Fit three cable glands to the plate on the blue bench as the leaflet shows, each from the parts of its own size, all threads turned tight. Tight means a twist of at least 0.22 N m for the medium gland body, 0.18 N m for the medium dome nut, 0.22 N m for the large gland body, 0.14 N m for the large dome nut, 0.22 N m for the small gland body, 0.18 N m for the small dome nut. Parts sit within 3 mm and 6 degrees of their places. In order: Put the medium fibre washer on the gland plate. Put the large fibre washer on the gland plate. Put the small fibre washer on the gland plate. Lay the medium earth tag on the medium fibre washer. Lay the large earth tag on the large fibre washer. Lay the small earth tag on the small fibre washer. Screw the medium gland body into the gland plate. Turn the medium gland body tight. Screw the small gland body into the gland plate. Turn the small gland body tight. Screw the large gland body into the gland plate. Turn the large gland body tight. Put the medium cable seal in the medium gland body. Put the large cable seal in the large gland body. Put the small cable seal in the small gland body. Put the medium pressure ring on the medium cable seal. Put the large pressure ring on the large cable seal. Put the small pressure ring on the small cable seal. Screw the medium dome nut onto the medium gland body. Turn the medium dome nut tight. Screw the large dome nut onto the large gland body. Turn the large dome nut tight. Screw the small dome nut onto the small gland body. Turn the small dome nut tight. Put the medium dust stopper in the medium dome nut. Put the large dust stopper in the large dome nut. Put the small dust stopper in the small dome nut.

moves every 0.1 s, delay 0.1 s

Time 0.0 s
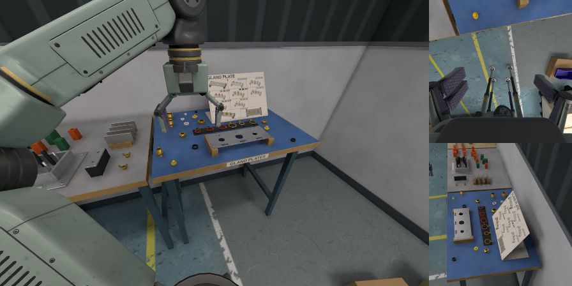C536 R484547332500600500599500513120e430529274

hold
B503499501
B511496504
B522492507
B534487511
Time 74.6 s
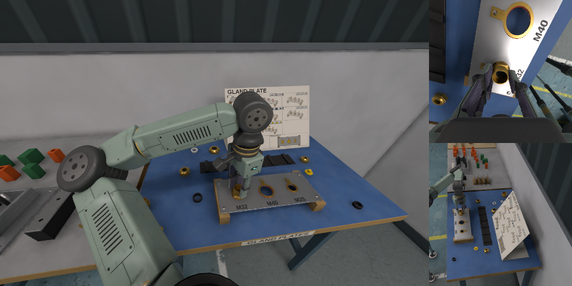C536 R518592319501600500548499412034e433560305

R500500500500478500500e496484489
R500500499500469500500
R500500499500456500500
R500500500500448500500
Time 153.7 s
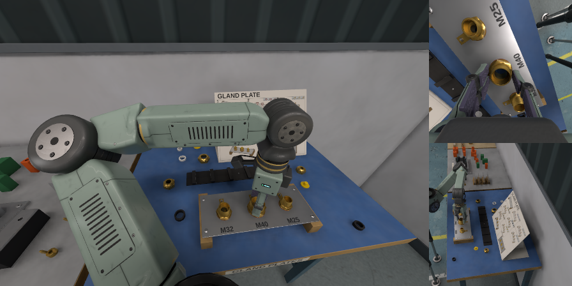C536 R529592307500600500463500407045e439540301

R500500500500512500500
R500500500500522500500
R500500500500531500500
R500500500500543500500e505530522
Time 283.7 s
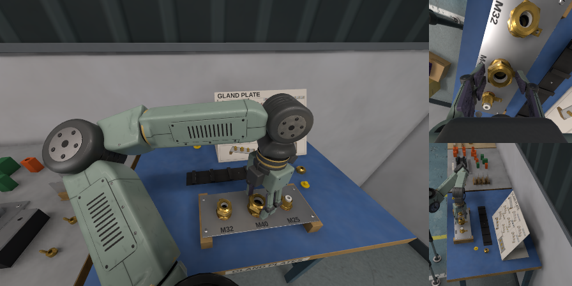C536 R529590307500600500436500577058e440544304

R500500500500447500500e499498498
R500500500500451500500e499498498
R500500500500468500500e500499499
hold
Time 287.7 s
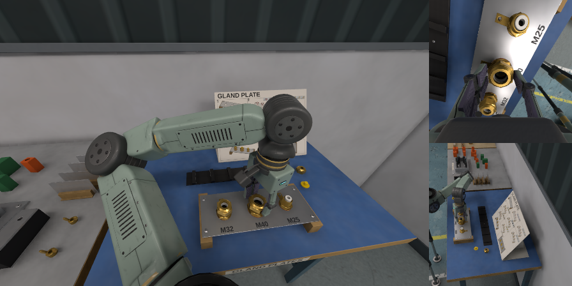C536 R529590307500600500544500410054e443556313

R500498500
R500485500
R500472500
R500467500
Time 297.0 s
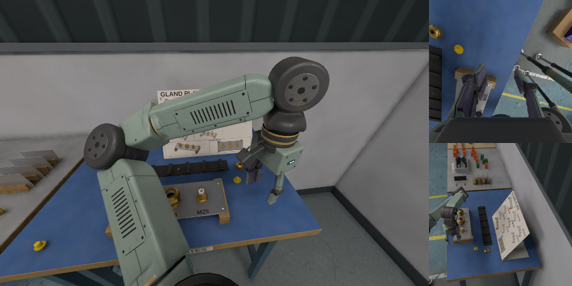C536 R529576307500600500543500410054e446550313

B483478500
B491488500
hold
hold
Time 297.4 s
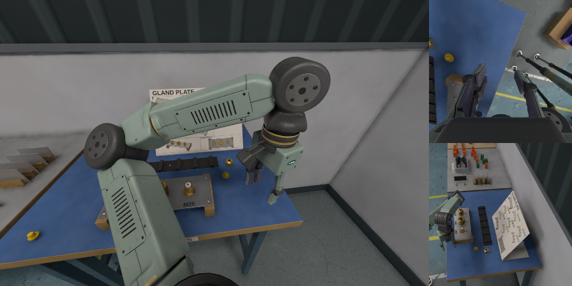C536 R529576307500600500543500410054e446550313

hold
hold
hold
hold
B506500500
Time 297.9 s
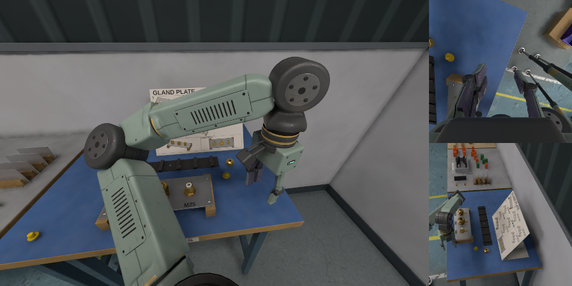C536 R529576307500600500543500410054e446550313

B520500500
B537500500
B545501500
B545501500
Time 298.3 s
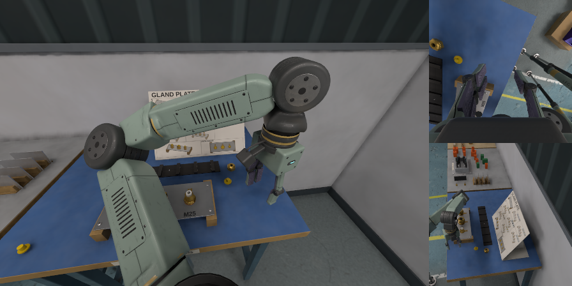C536 R529576307500600500543500410054e446550313

B532500500
B515500500
hold
hold
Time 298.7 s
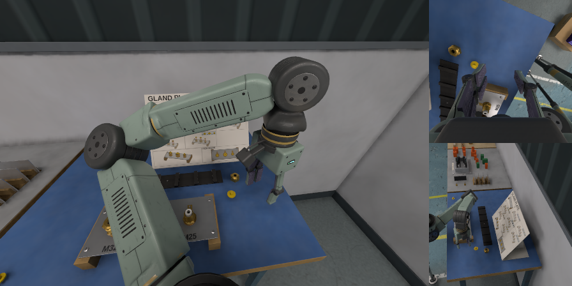C536 R529576307500600500543500410054e446550313

hold
hold
hold
hold
B500502500
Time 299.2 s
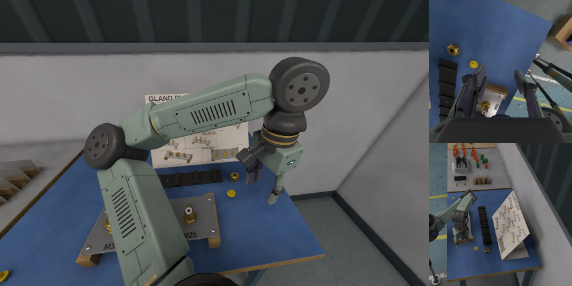C536 R529576307500600500543500410054e446550313

B500508500
B500517500
B500526500
B500532500
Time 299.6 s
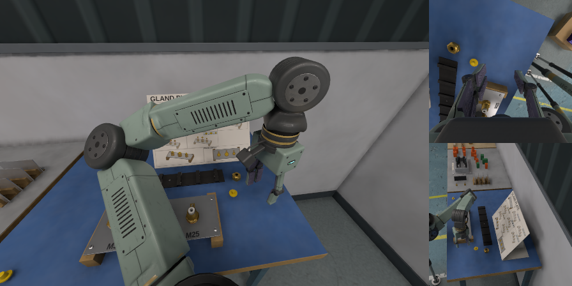C536 R529576307500600500543500410054e444550313

B500536500
B500538500
B500536501
B500532501
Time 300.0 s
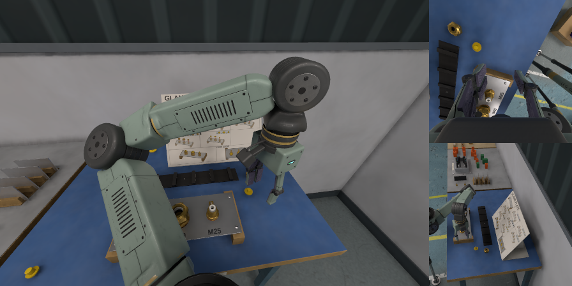C536 R529576307500600500543500410054e444550313

B500526500
B500519500
B500510500
hold
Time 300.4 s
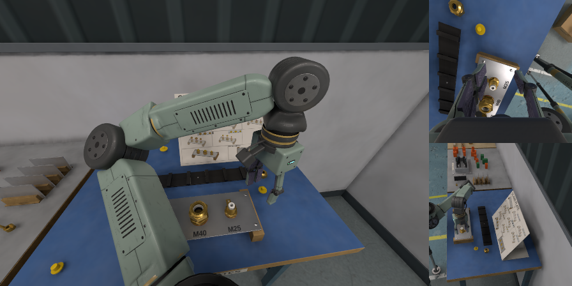C536 R529576307500600500543500410054e446550313

hold
hold
hold
hold
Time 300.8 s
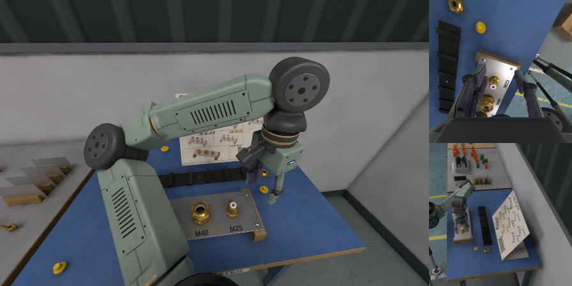C536 R529576307500600500543500410054e446550313

hold
hold
B501506500
B503516500
B505526500
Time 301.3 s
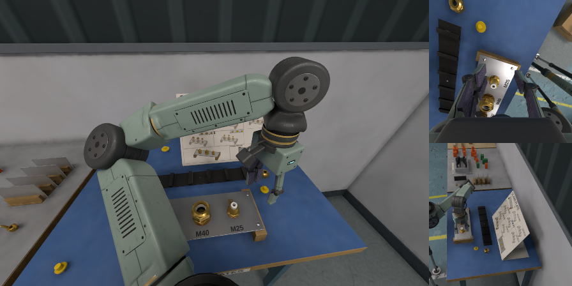C536 R529576307500600500543500410054e447550313

B506532500
B506533500
B506530500
B505525500
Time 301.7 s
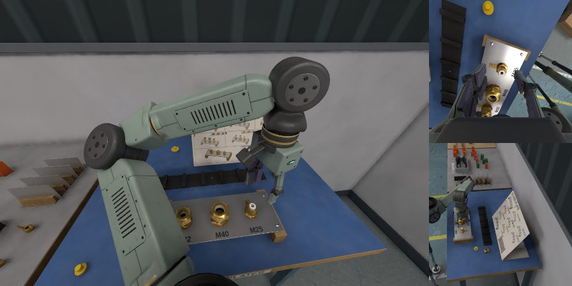C536 R529576307500600500543500410054e446550313

B503516500
hold
hold
hold
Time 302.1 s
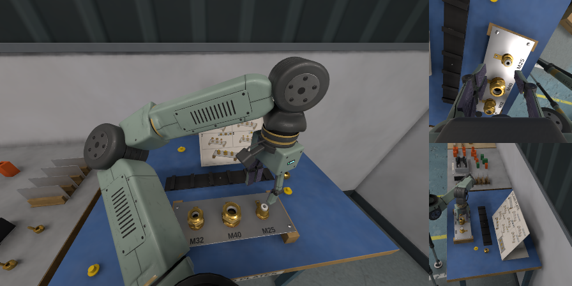C536 R529576307500600500543500410054e446550313

hold
hold
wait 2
B500503500
B500509500
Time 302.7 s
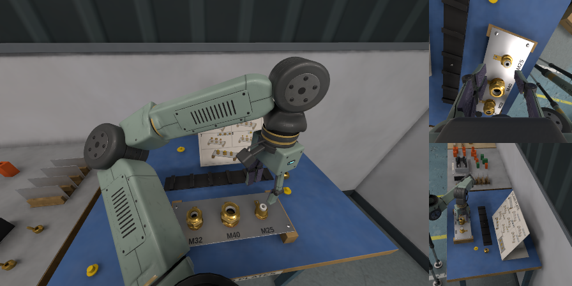C536 R529576307500600500543500410054e446550313

B500517500
B500525500
B500532499
B500537499
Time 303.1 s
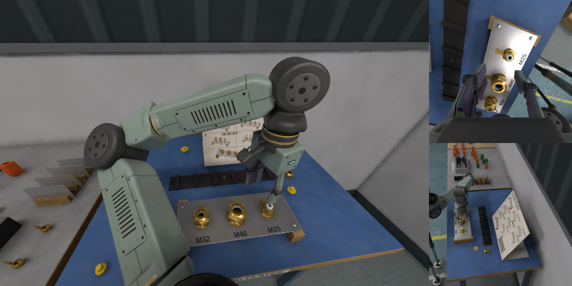C536 R529576307500600500543500410054e444550313

B500539499
B500540500
B500540500
B500538500
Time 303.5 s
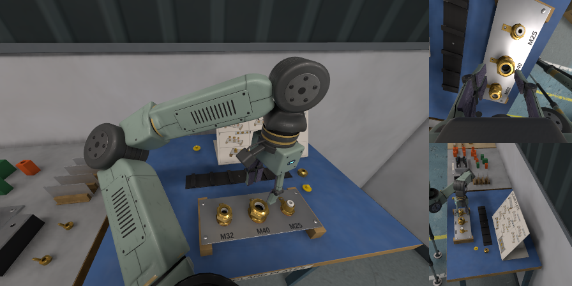C536 R529576307500600500543500410054e444550313

B500533499
B500529499
B500522500
B500514500
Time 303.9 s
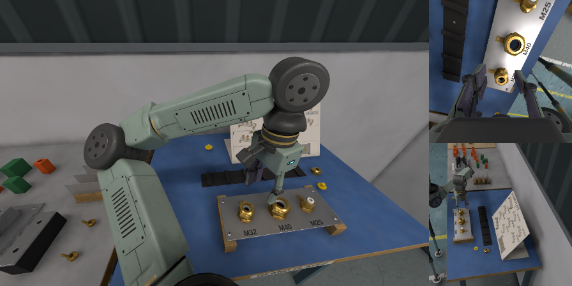C536 R529576307500600500543500410054e445550313

B500506500
hold
hold
hold
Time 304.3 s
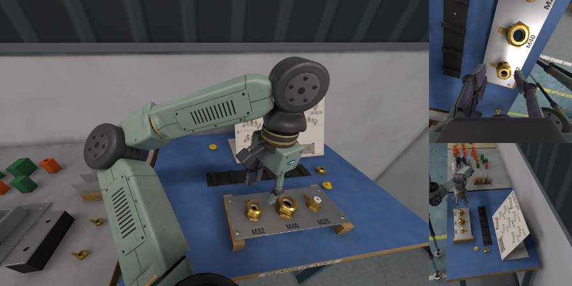C536 R529576307500600500543500410054e446550313

hold
hold
B500505500
B500513500
B500523500
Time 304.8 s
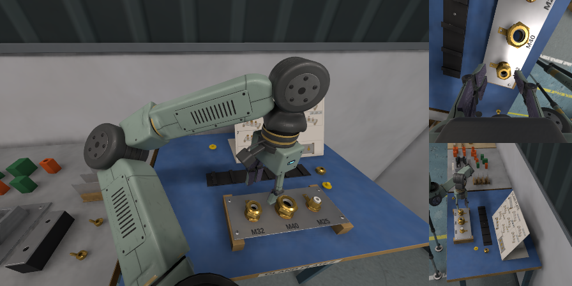C536 R529576307500600500543500410054e444550313

B500531501
B500534501
B500532501
B500528500
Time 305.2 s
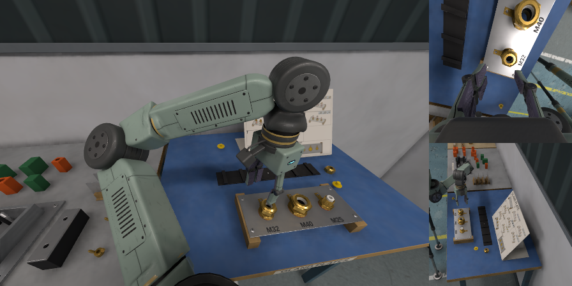C536 R529576307500600500543500410054e444550313

B500519500
B500509500
hold
hold
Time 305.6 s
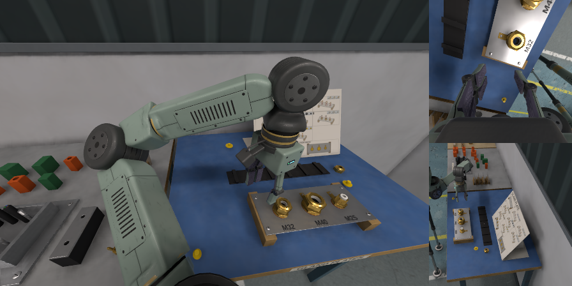C536 R529576307500600500543500410054e446550313

hold
hold
hold
R517503508500486500491
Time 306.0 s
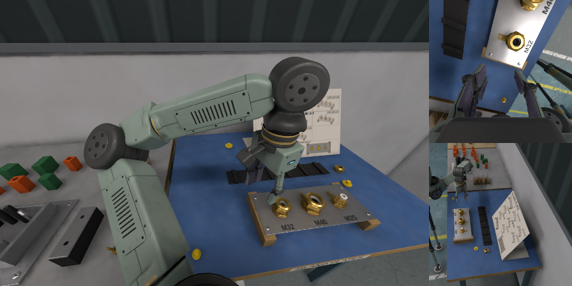C536 R529576307500600500543500410054e446550313

R535507517500471500500
R547510523500460500500e533471505
R550510525500455500500e540482513
R552510525500452499500e546494521
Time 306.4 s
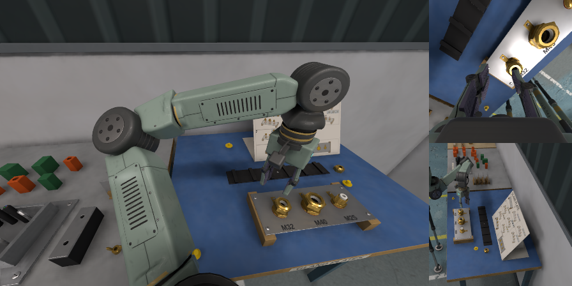C536 R546579315499600499582500443045e459540316

R552510525501452499500e548504524
R553510525501451499500e550505521
R553511525501451499500e550505516
R551510525501452499500e549508514
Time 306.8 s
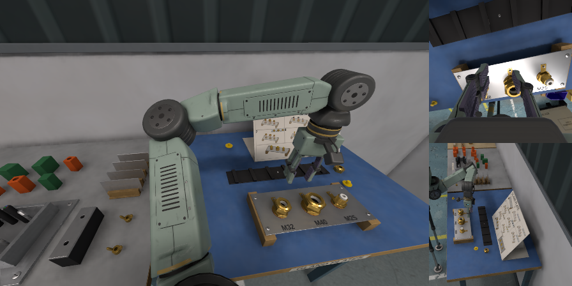C536 R567583326499600499600501508045e479542324

R552510525501451499500e550507511
R552511525501451499500e550501505
R551511525501452499500e550504502
R552510525501452499500e551510501
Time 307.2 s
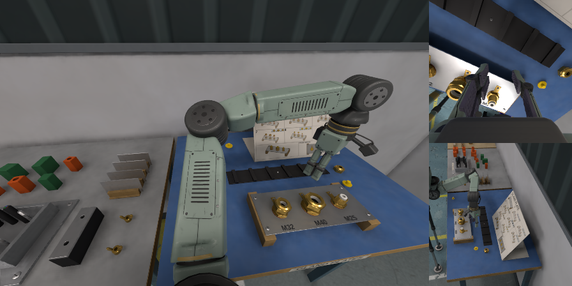C536 R588587336500600500572501570045e500544327

R552511525501452499500e554510498
R553511525501451500500
R552511524501451500500
R552512524501452499500
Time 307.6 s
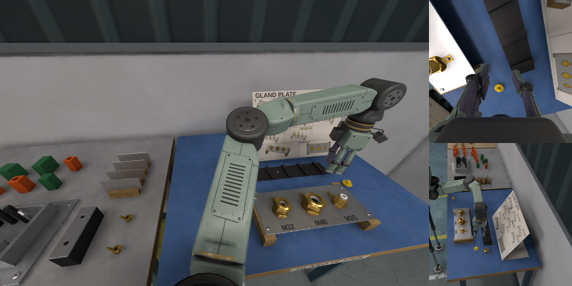C536 R609592346499600499511501599045e524548324

R550514524501454499500
R543516521501463499500
R533517515501474499500
R517511508502487499500
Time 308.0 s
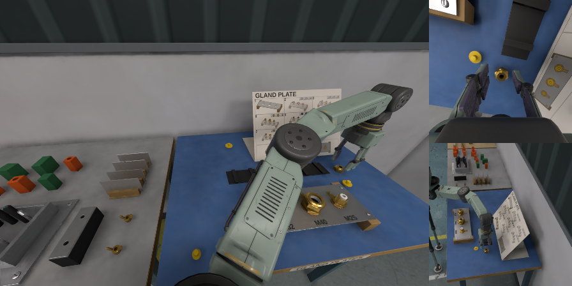C536 R626598354500600499459501591045e548555315

R506505503
hold
hold
hold
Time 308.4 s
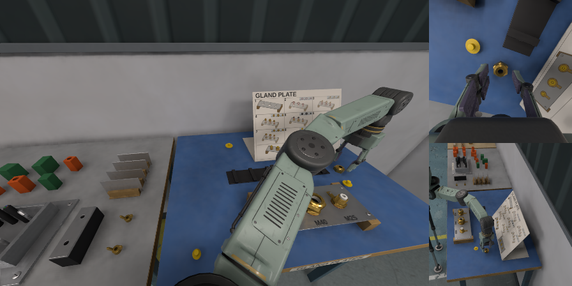C536 R628599355500600500456500590045e549556314

hold
R501509500
R501517501
R500520501500499501500
R500515500
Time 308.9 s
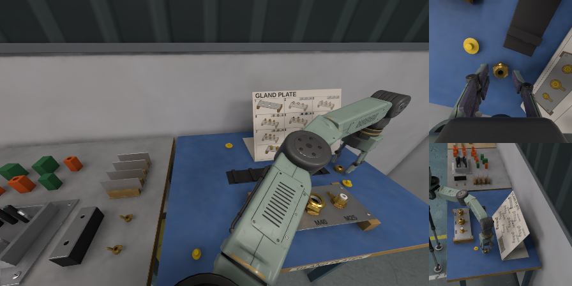C536 R628603355500600500456500590045e548558315

R500508499500500500500
hold
hold
hold
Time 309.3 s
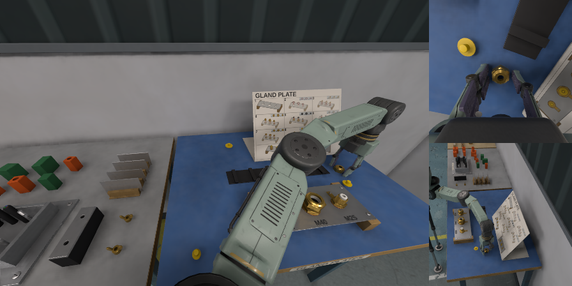C536 R628606355500600500455500589045e548559316

R500500500500500500482
hold
hold
hold
hold
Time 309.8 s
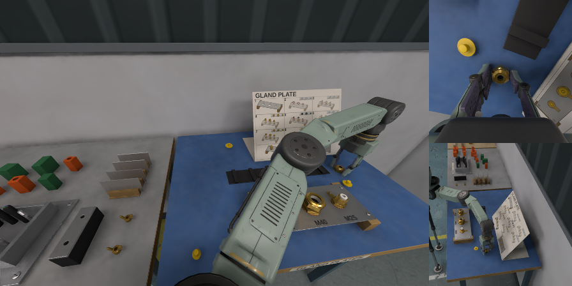C536 R628606355500600500455500589031e548559316

hold
R500499500
R500491500500500500494
R499481499500497500500
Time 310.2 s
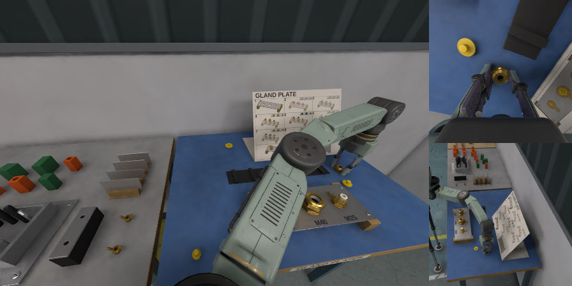C536 R628605355500600500455500589031e548558316

R495470493500483500500
R489464485500468500500
R480468477500458500500
R474475469499453500500
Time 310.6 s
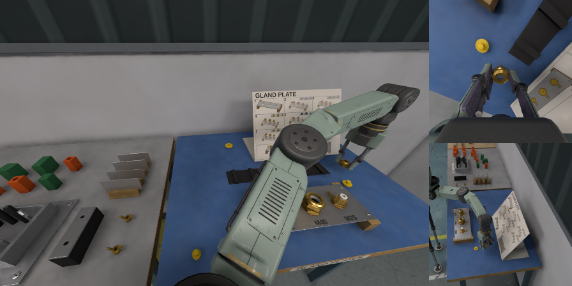C536 R624592350500600501425499566031e541550317

R469483464499450500500
R467487460499447500500
R465489459499446500500
R465490458498446500500e458484505
